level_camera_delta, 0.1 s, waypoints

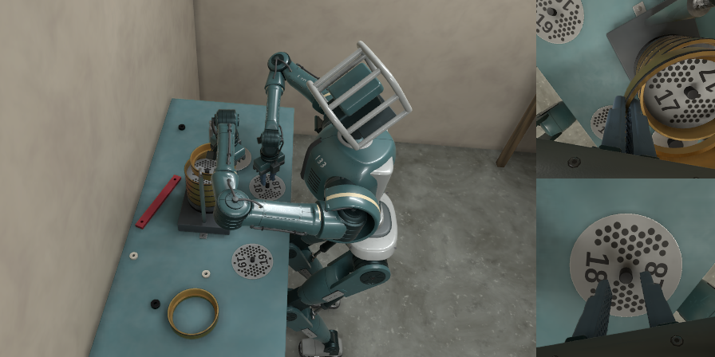R 67 1310 1189, 0 100 0, 80 0 60, 32. L -71 1104 1038, 1 100 -1, -72 2 69, 3. Base. Camera 1353, 4 74 67, 100 -5 0

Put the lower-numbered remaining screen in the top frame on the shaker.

R500500500500501500500 L478514506502500501497 B500500500
